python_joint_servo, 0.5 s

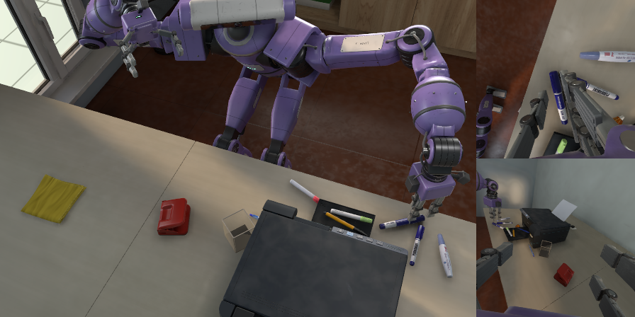R joints 50 89 50 141 -73 60 24, 448 -117 380, 61 74 -27, 78 -62 4, 128. L joints 99 125 -77 82 -66 79 107, 456 661 73, 0 0 -100, 83 56 0, 28. Torso joints 203. Camera 1275 546 1211, -55 -30 -78, -40 91 -7
right.servo_j([0.877, 1.555, 0.878, 2.459, -1.272, 1.047, 0.426])
right.gripper.move(0.128)
left.servo_j([1.721, 2.179, -1.342, 1.438, -1.151, 1.385, 1.860])
left.gripper.move(0.028)
torso.move(0.203)

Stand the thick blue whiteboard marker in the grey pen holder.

left.servo_j([1.679, 2.157, -1.408, 1.459, -1.131, 1.271, 1.858])
